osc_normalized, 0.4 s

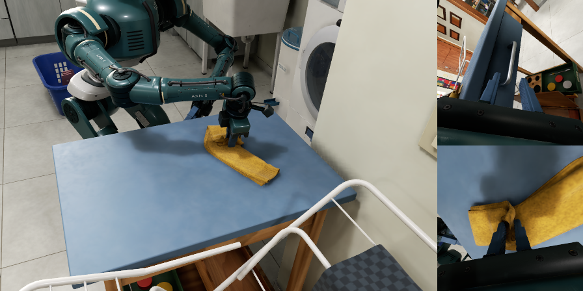R 568 -186 846, -18 18 -97, 68 -69 -25, 17. L 346 -85 763, 4 -96 -28, -33 26 -91, 36. Base. Camera 945 -1002 1494, -36 71 -60, 87 49 5

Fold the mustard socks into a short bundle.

[0.118, -0.126, 0.074, -0.022, -0.021, -0.001, 0.70, 0.000, 0.000, 0.000, 0.000, 0.000, 0.000, 0.35, 0.000, 0.000, 0.000]
